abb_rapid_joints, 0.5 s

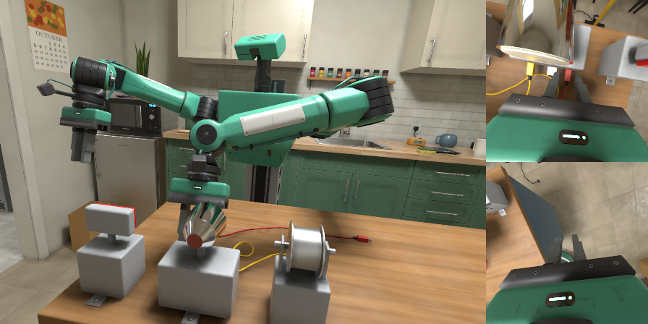R joints 120 50 -115 97 -82 75 -136, 653 -305 167, 25 1 -97, 1 -100 0, 22. L joints 103 17 -111 83 -101 68 -100, 726 52 59, 42 7 -91, 17 -99 0, 32. Torso joints 565. Base. Camera 1087 255 332, -92 -29 -25, -31 95 6
T_ROB_R: MoveAbsJ [119.6,49.6,-115.3,97.5,-82.0,74.8,-135.8], vmax, fine, tool0;
T_ROB_R: g_MoveTo 21.8;
T_ROB_L: MoveAbsJ [103.0,16.6,-111.4,83.4,-101.1,68.1,-99.5], vmax, fine, tool0;
T_ROB_L: g_MoveTo 31.8;
Set_torso [564.8];
Set_base [0.0,0.0,0.0];

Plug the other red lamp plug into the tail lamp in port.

T_ROB_R: MoveAbsJ [119.7,49.6,-115.2,97.4,-81.8,75.0,-135.9], vmax, fine, tool0;
T_ROB_L: MoveAbsJ [108.8,23.7,-112.9,96.3,-100.2,76.3,-80.3], vmax, fine, tool0;
Set_torso [562.6];
Set_base [0.0,0.1,0.0];
